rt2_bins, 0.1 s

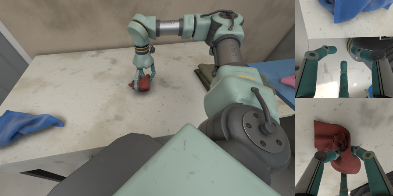R 444 -363 834, -9 -2 -100, -98 20 8, 56, tips 0 -9 147, 15 10 150, -70 40 147. L 491 296 898, 0 -25 -97, -1 -97 25, 39, tips 0 28 146, 24 -14 147, -24 -14 146. Base. Head -42 50. Camera 82 -52 1260, 48 -43 -77, -67 -74 0

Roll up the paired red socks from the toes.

0 129 128 129 124 141 128 182 128 128 128 128 128 128 128 128 128 128 128 128 128 128 128 184 128 128 128 128 128 128 128 128 128 128 128 128 128 128
